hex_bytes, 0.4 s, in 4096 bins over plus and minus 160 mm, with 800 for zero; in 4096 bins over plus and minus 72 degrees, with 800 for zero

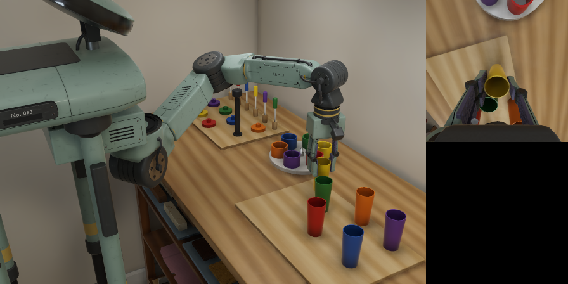R 266 639 1099, 0 100 0, 98 0 19, 40. Base. Camera 747, -2 45 89, 100 3 0

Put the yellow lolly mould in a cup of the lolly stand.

BAF9B56558027FC7CEB01800800800
